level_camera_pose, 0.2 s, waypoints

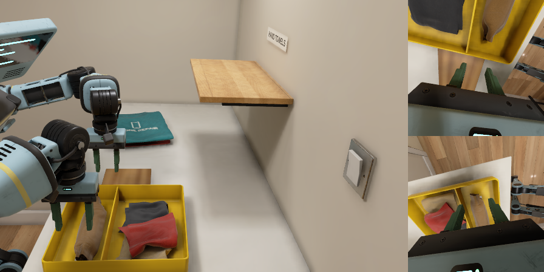R -262 525 680, 0 100 1, -99 0 -11, 55. L -263 549 988, -1 100 1, -99 -1 -10, 43. Base. Camera 661, 2 40 92, 100 -5 0
R435631420500600501401500489055 L434637497499600501401499490043 B500500500

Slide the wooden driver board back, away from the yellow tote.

R432625417499600500401499489071 L440640512500600501401500490047 B501500500
